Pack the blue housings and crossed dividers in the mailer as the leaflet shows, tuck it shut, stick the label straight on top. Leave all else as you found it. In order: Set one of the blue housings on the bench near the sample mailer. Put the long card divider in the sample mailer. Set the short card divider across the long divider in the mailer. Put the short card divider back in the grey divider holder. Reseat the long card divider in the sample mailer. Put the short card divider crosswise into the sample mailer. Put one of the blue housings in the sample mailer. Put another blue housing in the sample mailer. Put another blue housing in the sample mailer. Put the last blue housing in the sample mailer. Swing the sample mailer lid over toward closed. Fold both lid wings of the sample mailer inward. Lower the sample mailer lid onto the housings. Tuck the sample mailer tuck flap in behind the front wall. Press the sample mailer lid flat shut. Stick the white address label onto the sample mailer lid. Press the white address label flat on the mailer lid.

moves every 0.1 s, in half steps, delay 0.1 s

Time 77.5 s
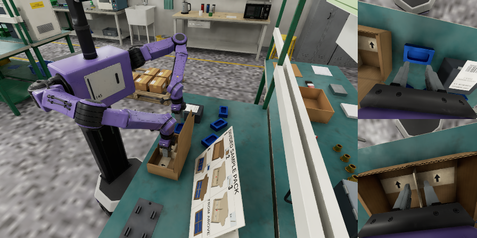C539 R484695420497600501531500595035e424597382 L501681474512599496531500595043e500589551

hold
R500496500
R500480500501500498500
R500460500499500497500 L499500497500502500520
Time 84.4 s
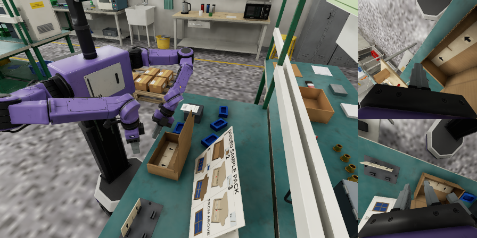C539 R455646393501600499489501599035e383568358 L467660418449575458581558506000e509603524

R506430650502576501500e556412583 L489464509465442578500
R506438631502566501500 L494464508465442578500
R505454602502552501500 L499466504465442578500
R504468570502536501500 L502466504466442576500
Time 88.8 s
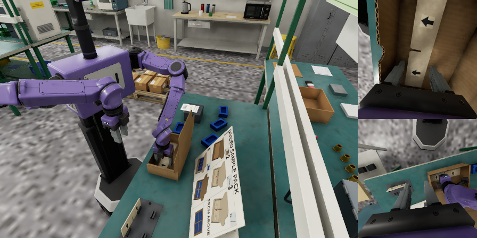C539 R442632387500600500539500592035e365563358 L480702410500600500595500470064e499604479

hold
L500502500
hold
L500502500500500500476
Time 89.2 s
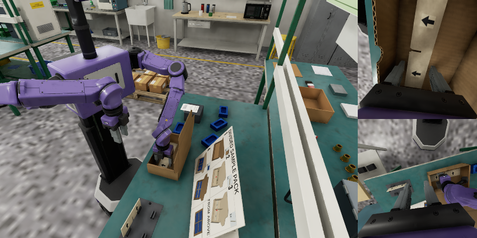C539 R442632387500600500539500592035e365563358 L480703410500600500595500470064e499604479

hold
hold
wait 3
L500482500
L499462502
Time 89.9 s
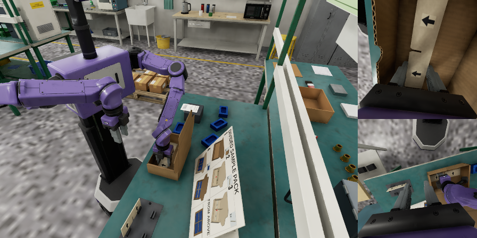C539 R442632387500600500539500592035e365563358 L480703410500600500595500470049e499604479

L500436500
L497422501e509452516
L500414500e509454518
L500412500
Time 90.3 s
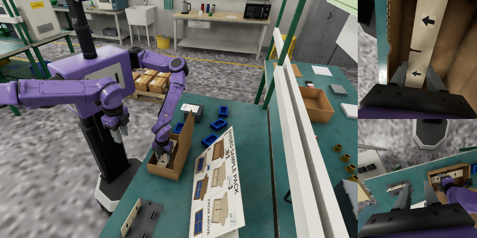C539 R442632387500600500539500592035e365563358 L480692410500600499595500470049e500598481

L496412502501498503500
L491410503497494508500
L476408508491484521500e518462548
L461408512484476535500
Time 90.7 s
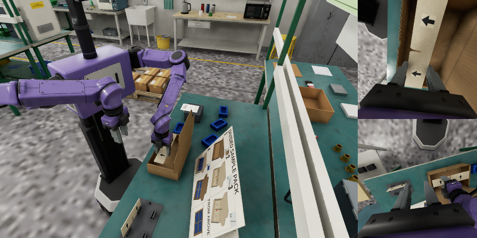C539 R442632387500600500539500592035e365563358 L479679410497600498596502473049e501590485

L449416519477464552500
L442426522471454565500
L443438520467448572500e539536626
R502500504 L450448517466444576500e532554632
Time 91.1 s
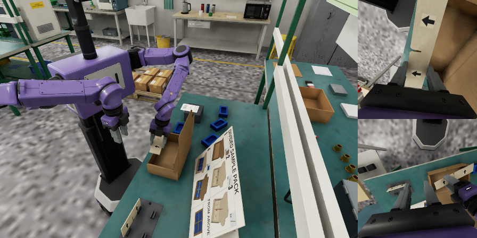C539 R442632387500600500539500592035e365563358 L471667413471594482596527491049e507590500

R507500519 L460458514465444578500e524574631
R515500539 L468464512465444578500e512582630
R529500572 L477468513464444577500
R542500603 L484468513464444577500
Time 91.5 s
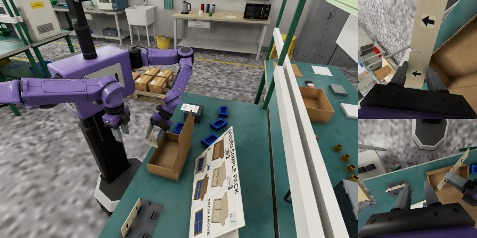C539 R444632391500600500539500592035e368561359 L465661414447572455578562508049e510601519

R552500628e600460552 L492466516464442577500
R556500640e609462563 L499464516464442577500
R552502635500500500500e604470564 L507460519464442577500
R546502619e591476562 L511460519465442575500
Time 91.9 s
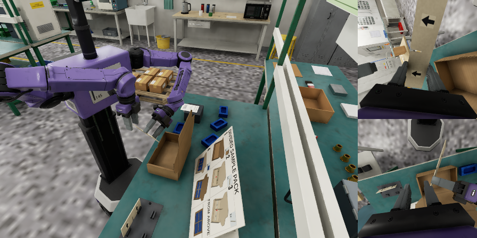C539 R452632411499600500539501592035e383555368 L463655417442539428545589512049e506614537

R533502591e566486549 L516462520467446572500
R523500563e544492534 L518466519471450565500
L516476515478460551500
R506498516 L514484512484470535500
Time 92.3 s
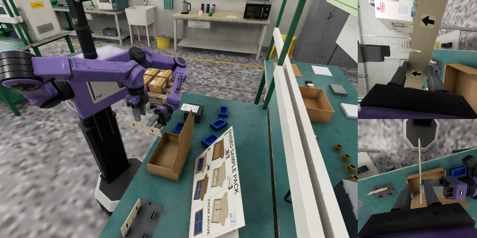C539 R456632423499600499539501592035e392553374 L465649420455508411509599504049e496627550

R501500506 L510494507491482521500
L505498503
hold
hold
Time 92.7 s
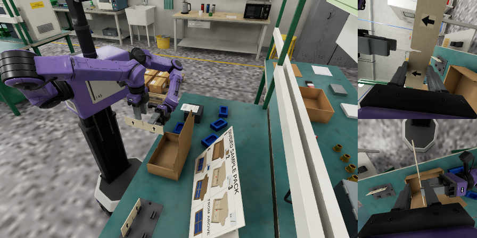C539 R456632423500600500539500592035e393553375 L466648420461500408500600500049e492631553

hold
hold
R501516503
R502534508
R503550509
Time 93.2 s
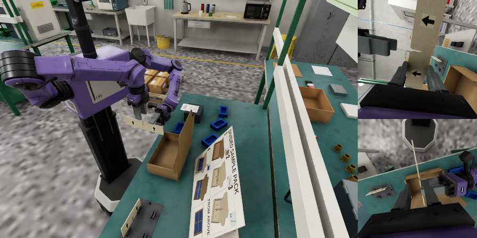C539 R456634424500600500539500592035e393553375 L466648420461500408500600500049e492631553

R502554508
R501556506e524522497
R499554502e522522493
R500548500e519522493
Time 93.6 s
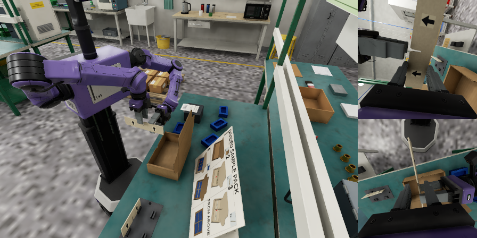C539 R457642425500600500539500592035e397556375 L466648420461500408500600500049e492631553

R500540500501500498485
R500526500
R500514500499500497470
hold
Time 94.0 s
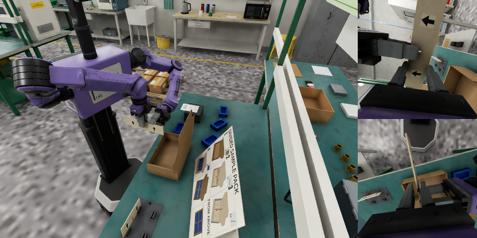C539 R457647425500600500538500592002e399558374 L466649420461501408500600500049e492631553

R498502499500500500500
hold
hold
hold
L500498500499500502523
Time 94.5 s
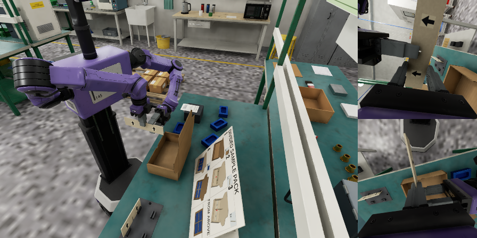C539 R457647425500600500538500592002e399558374 L466649420461501408501600501049e493631553

hold
hold
R500500500498500499500
L501500503
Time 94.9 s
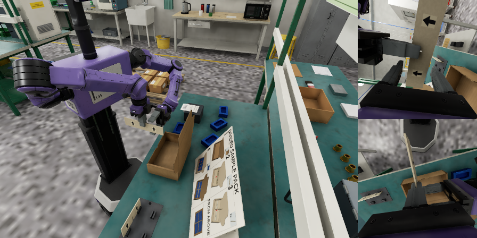C539 R457648425500600500538500592002e399558374 L466648420461500408500600500072e492631553

L507500519
L515500536
L525500557
R502500501500498500500 L530502570503500499468
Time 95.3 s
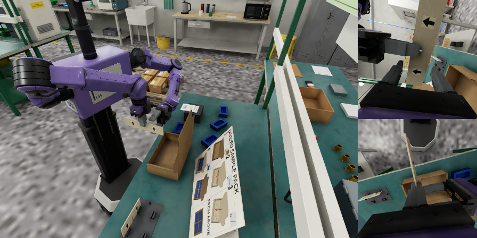C539 R457648425501600499538500592002e399558375 L468649424461500408500600500072e491629557

R510506499500488500500 L540508577511498495500
R519516496500472500500 L546516576522498488500
R534528492500450500500e530544487 L555532565541496482500
R545538489500434500500e538562482 L562544555557496475500
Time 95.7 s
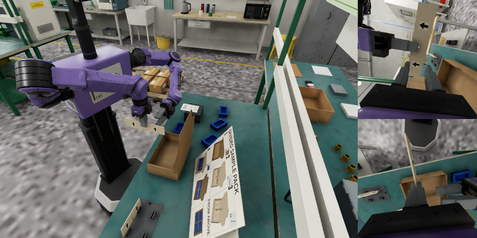C539 R459649424500600500528500596002e401560374 L474651436462510408504599509040e489617565

R554544488500424500500 L566552549568494470500
R555548489500420500500 L570554546571492468500
R557550490500416500500 L571556552574490465500
R560552489500410500500e541578496 L574560561579488464500
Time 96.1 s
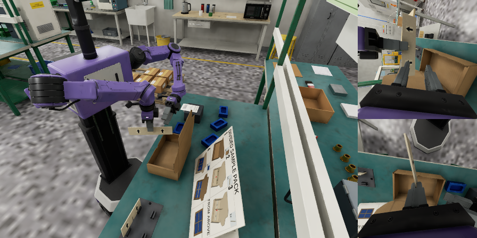C539 R467656423500600500488500599002e407571372 L483658443468546417518589542040e489607568

R564552487500406500500e540584498 L578564574583486462500
R567556487501404498500e539586502 L582564583587486459500
R568556485501402498500e536588504 L576560591588486458500
R567558487499402497500e536584512 L566552599590486459500
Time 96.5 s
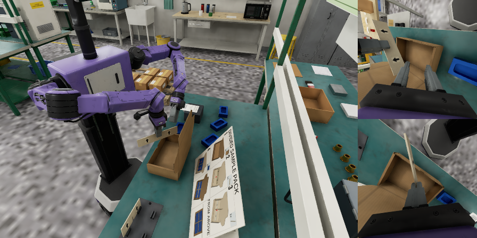C539 R477664421499600500443499582002e414583372 L494668454485581444530558576040e490606567

R565556488499404497500e536580519 L552540602586488461500
R560552489498410499500e529570522 L534528597579488464500
R552544491498424499500e524562521 L520518583567492468500e526516464
R539532492498442499500 L510510562550494475500e521512468
